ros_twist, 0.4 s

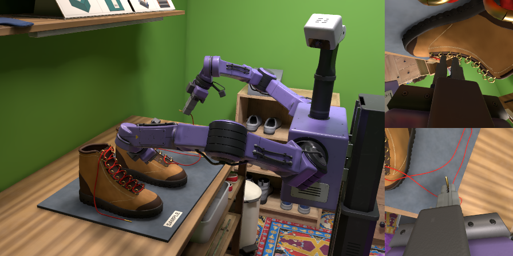R 547 -111 221, 45 2 -89, 46 -86 21, 3. L 578 171 136, 8 -79 -61, 82 -29 49, 12. Base. Camera 58 1267 671, 30 -89 -34, -94 -33 4

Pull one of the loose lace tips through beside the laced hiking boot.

right_twist: {linear: {x: 0.000, y: 0.227, z: -0.096}, angular: {x: -0.64, y: 0.07, z: 1.17}}
right_gripper: {position: 0.000}
left_twist: {linear: {x: 0.002, y: 0.002, z: -0.001}, angular: {x: -0.02, y: 0.04, z: 0.02}}
left_gripper: {position: 0.012}
cmd_vel: {linear: {x: 0.000, y: 0.000}, angular: {z: 0.000}}
